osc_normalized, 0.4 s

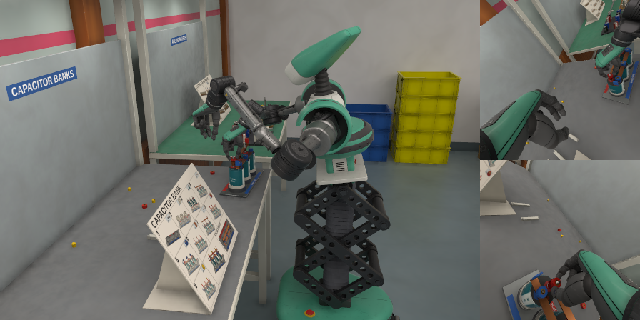R 422 22 158, 0 1 -100, 91 42 1, 7, tips 14 31 125, 17 62 126, 7 44 70, -10 41 62, -21 40 56. L 448 277 334, 0 -1 -100, -76 65 -1, 20, tips 15 -29 124, 24 -65 125, 6 -64 125, -10 -40 66, -21 -39 59. Base. Camera 85 1673 784, 17 -92 -36, -98 -17 -3

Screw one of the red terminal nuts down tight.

[0.000, 0.000, 0.000, 0.000, 0.000, 0.000, 0.71, -0.018, -0.112, 0.025, -0.015, 0.108, 0.026, 0.000, 0.000, 0.000, 0.000, 0.000, 0.000, 0.000, 0.000, 0.000, 0.000, 0.000, 0.000, 0.000, 0.000, 0.000, 0.58, 0.000, 0.000, 0.000, 0.000, 0.000, 0.000, 0.000, 0.000, 0.000, 0.000, 0.000, 0.000, 0.000, 0.000, 0.000, 0.000, 0.000, 0.000]
